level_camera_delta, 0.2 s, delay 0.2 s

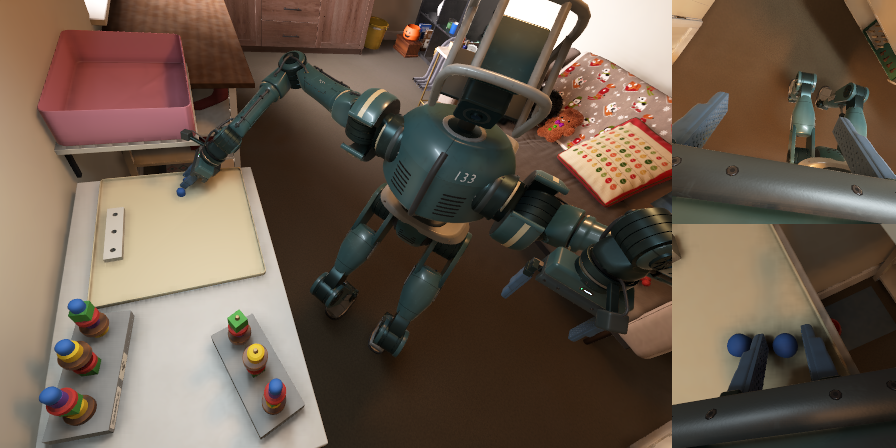R -336 756 752, -64 77 -7, -11 0 99, 36. L 438 458 245, 0 100 0, -81 0 58, 110. Base. Camera 778, 13 76 64, 98 -17 0

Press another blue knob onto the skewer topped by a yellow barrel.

R500500500500500500464 L500500500 B500500500
